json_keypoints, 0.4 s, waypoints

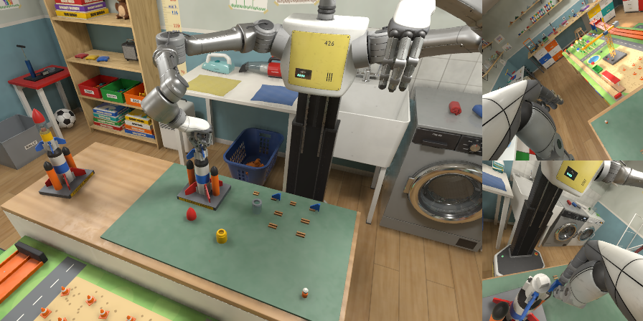R 589 -276 249, -8 -1 -100, -68 73 5, 0, tips 17 43 134, 18 59 136, 7 48 68, -11 46 60. L 631 237 596, 0 0 -100, -100 0 0, 104, tips 9 10 133, 25 -112 135, 6 -113 135, -11 -113 131. Base. Camera 1328 197 830, -74 -32 -59, -39 92 -1
{"right": {"points": [598.5, -274.8, 368.5, 595.6, -282.9, 248.4, 582.0, -268.3, 249.4], "thumb": [17.4, 43.4, 134.3], "index": [18.1, 58.6, 135.7], "middle": [7.3, 48.3, 68.0], "ring": [-10.7, 46.3, 60.1]}, "left": {"points": [631.3, 236.5, 715.7, 569.2, 236.6, 595.8, 692.9, 236.5, 595.5], "thumb": [8.8, 10.0, 133.1], "index": [24.9, -112.5, 134.8], "middle": [6.5, -112.6, 135.3], "ring": [-11.3, -113.3, 131.3]}, "base": [0.0, 0.0, 0.000]}

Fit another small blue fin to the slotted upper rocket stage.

{"right": {"points": [599.1, -274.4, 359.8, 596.3, -282.6, 239.6, 582.7, -268.0, 240.6], "thumb": [18.3, 54.1, 130.2], "index": [19.5, 47.0, 131.7], "middle": [7.3, 48.2, 67.9], "ring": [-10.6, 44.6, 61.5]}, "left": {"points": [631.6, 237.9, 715.2, 569.7, 237.9, 595.2, 693.4, 237.8, 595.2]}, "base": [-0.4, -0.2, 0.000]}
